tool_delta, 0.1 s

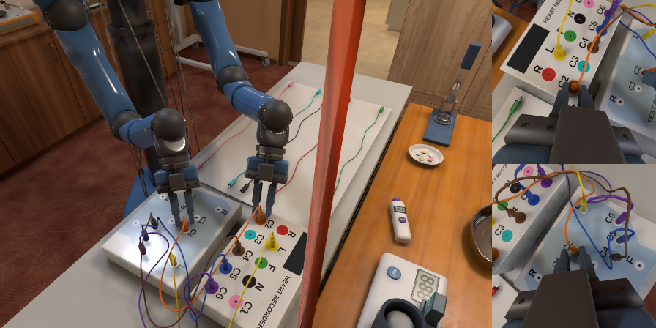R -153 608 498, 13 82 -56, -98 0 -22, 22. L 30 598 517, -14 82 -56, -97 0 25, 22. Base. Camera 677, -1 66 75, 100 1 0

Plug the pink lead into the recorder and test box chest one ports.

R503500482 L503501482500500500500 B500500500
